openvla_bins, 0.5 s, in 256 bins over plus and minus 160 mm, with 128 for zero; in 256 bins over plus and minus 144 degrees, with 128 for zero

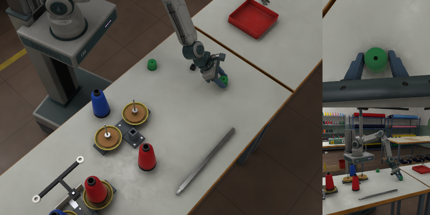R 273 -117 1517, 65 50 58, -20 84 -50, 45. Base. Camera 1264, 0 -51 -86

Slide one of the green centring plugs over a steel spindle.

127 125 122 128 128 128 74 128 128 128
